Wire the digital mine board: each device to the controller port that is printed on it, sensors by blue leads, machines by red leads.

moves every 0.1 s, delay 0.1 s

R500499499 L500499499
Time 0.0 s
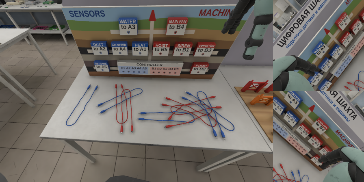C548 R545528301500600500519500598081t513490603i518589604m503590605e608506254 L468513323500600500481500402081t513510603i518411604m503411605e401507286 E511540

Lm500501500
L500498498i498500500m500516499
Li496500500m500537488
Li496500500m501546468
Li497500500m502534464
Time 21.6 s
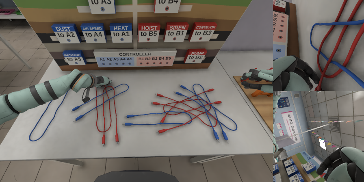C554 R575567304432551553439421497007t515525590i515554592m505536562e636553214 L455629351478586545410500456007t514475591i515447591m505463562e390578273 E500541

L499504499499500500500t501500500
L499503499
hold
Li500499502
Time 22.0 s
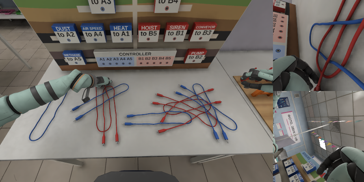C554 R575567305432550553439421497007t515525590i515554592m505536562e636553214 L455629351478587545410500456007t514475590i515447590m505463562e390579273 E500541

L499502499t502500501
L498501499t502498501i500501502
L498501499t501496500i500504501
hold
Lt500497500i500505500
Lt500498500
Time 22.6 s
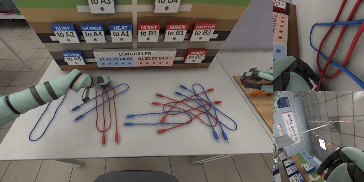C554 R575567304432550553439421497007t515525590i515554592m505536562e636553214 L455629351478587545410500456003t515471590i515450591m505463562e390579273 E500541

Lt500498501i500504501
Lt500498501i500504501
Lt500497501i500504501
Lt500499499i500501499
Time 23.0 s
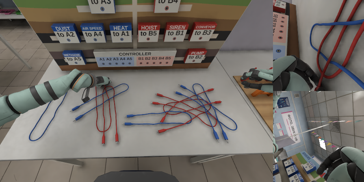C554 R575567304432550553439421497007t515525590i515554592m505536562e636553214 L455629351478587545410500456000t514470591i515453592m505463562e390579273 E500541

Lt501495497i501505497m500500498
Lt502490494i502510494m500500497
Lt502489494i502511495
L499499499m500500497
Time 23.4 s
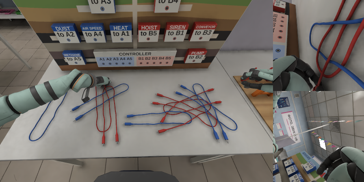C554 R575567304432551553439421497007t515525590i515554592m505536562e636553214 L455629351478587545410500456000t515467589i516454590m505463560e390579273 E500541

L499492498
L498482498m500500497
L499469499t501494497i501506497
L500462499t501496499i500504499m500500497
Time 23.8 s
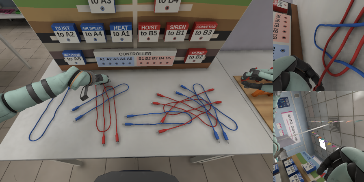C554 R575567304432551553439421497007t515525590i515554592m505536562e636553214 L455624351478587545410500456000t515468590i517455590m505463557e390577273 E500541

L499463499e496478505
L500470499m500500498e497481504
L500483499m500499498
L499494499
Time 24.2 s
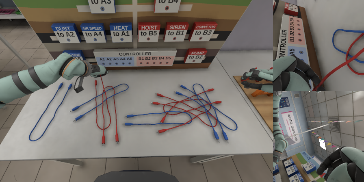C554 R575567304432550553439421497007t515525590i515554592m505536562e636553214 L455610351478587545410500456000t515469591i516455591m505463554e387568275 E500541

hold
hold
hold
hold
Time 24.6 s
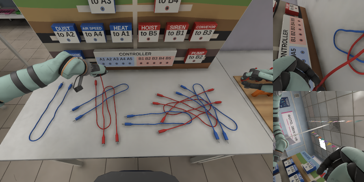C554 R575567304432551553439421497007t515525590i515554592m505536562e636553214 L455610351478587545410500456000t515469591i516455591m505462553e387568275 E500541

hold
hold
hold
hold
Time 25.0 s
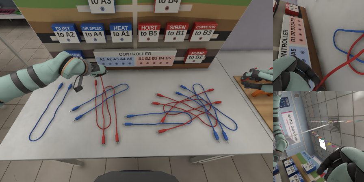C554 R575567304432551553439421497007t515525590i515554592m505536562e636553214 L455610351478587545410500456000t515469591i516455591m505462553e387568275 E500541

hold
hold
hold
L499482496
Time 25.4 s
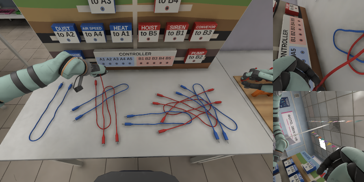C554 R575567304432551553439421497007t515525590i515554592m505536562e636553214 L455610351478587545410500456000t515469591i516455591m505462553e387568275 E500541

L500465493
L500454491500499499500
L500448490e495473500
L500446490501499499500t501493497i501506497e496471500
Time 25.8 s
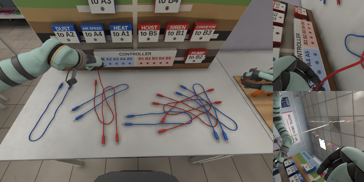C554 R575567304432551553439421497007t515525590i515554592m505536562e636553214 L455594348478587545410501456000t515469591i516455591m505462553e386561274 E500541

L499446490t501492496i501507496e498472500
L499446490500499499500t501491495i501508495e500473500
L500445491t502490495i502509495
L500445492t502489494i502510494
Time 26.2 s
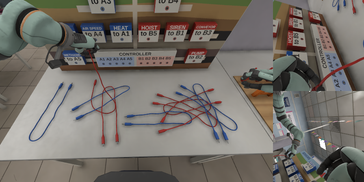C554 R575567304432550553439421497007t515525590i515554592m505536562e636553214 L455570344479586545411502454000t515468590i516455591m505462553e384549274 E500541

L500446492500499499500
L499446492
L499446492501499499500
L499445493501499499500
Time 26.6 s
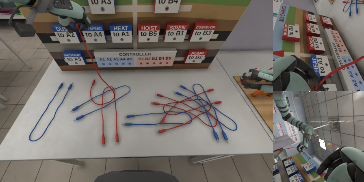C554 R575567304432550553439421497007t515525590i515554592m505536562e636553214 L455547341479587545412503453000t515468590i516455591m505462553e386537275 E500541

L500445493501499499500
L500446492501499499500
L500446492501499499500
L499445492501499499500
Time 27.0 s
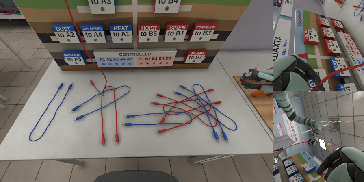C554 R575567304432551553439421497007t515525590i515554592m505536562e636553214 L455520338480586546412505452000t515468590i517455591m505462553e392523276 E500541

L499445493501499499500
L500446493501499499500
L500446492501499499500
L501446492502499498500
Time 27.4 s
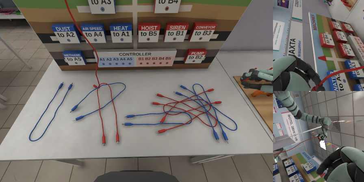C554 R575567304432551553439421497007t515525590i515554592m505536562e636553214 L455496335481587546413507451000t515468590i517455591m505462553e401509275 E500541

L504448494503498496500
L517458501506498490500
L530471508510499484500
L534485513512500482500
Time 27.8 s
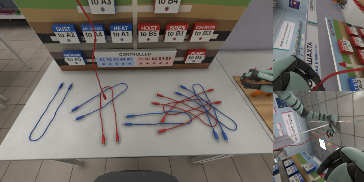C554 R575567305432550553439421497007t515525590i515554592m505536562e636553214 L462478335490585551415520450000t515468590i517455591m505462553e408501275 E500541

L532494513511500482500
L525498510509500484500
L519498506507501488500
L510498502504501494500t501491495i501509495
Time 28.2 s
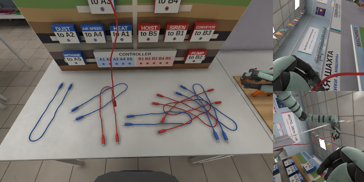C554 R575567304432551553439421497007t515525590i515554592m505536562e636553214 L475475341509577563424546455000t515468590i517455591m505462553e412507281 E500541

L503499499502500498500t500494497i500505497
Lt500495498i500504498
hold
Li501505498
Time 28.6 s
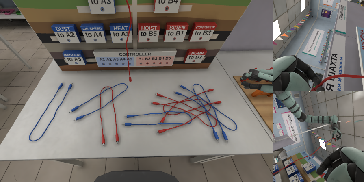C554 R575567304432550553439421497007t515525590i515554592m505536562e636553214 L478475341512575565425550456000t514468590i516455591m505462553e412509283 E500541

hold
L498499499
hold
L498499498
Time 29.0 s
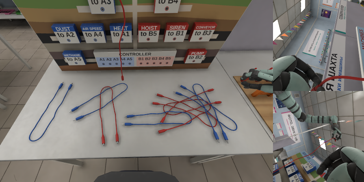C554 R575567304432551553439421497007t515525590i515554592m505536562e636553214 L477476341512575565425550456000t514468591i516455591m505462553e412509283 E500541

hold
hold
hold
B502498500
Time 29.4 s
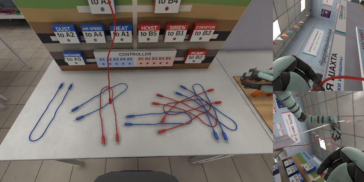C554 R575567304432551553439421497007t515525590i515554592m505536562e636553214 L477476341512575565425550456000t514468591i516455591m505462553e412510283 E500541

B509491502
B520482505
B529474507
B530473507
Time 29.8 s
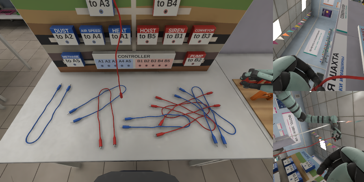C553 R576567305432551554438421496007t515525590i515554592m505536562e637553216 L477476342512575565425550457000t514468591i516455591m505462553e414510285 E500541

L505500504 B523478505
B512489502
hold
hold
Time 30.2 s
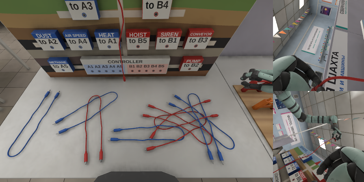C554 R574567303432550553439421497007t515525590i515554592m505536562e634553211 L476475340511575565425549456000t514468591i516455591m505462553e409509280 E500541

hold
hold
hold
hold
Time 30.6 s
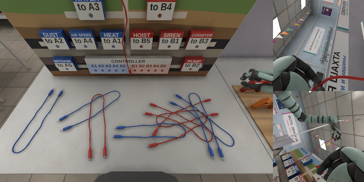C554 R576567305432551553438421497007t515525590i515554592m505536562e636553215 L477476342512575565425550456000t514468591i516455591m505462553e413510284 E500541

hold
hold
hold
hold
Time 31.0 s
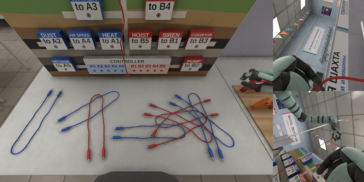C554 R575567304432551553438421496007t515525590i515554592m505536562e636553214 L477475341512575565425550456000t514468591i516455591m505462553e412510283 E500541

hold
hold
hold
hold
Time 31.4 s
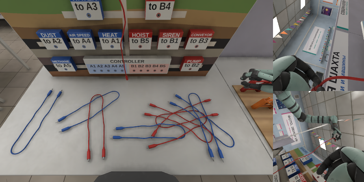C554 R575567304432551553439421497007t515525590i515554592m505536562e636553214 L477476341512575565425550456000t514468591i516455591m505462553e412510283 E500541

hold
hold
hold
hold
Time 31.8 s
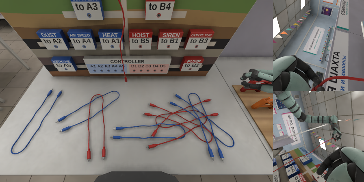C554 R575567304432551553439421497007t515525590i515554592m505536562e636553214 L477476341512575565425550456000t514468591i516455591m505462553e412510283 E500541

hold
hold
hold
hold
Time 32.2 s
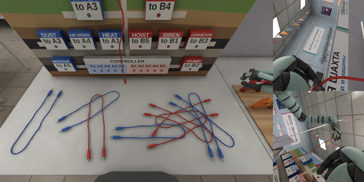C554 R575567304432551553439421497007t515525590i515554592m505536562e636553214 L477476341512575565425550456000t514468591i516455591m505462553e412510283 E500541

hold
hold
hold
hold
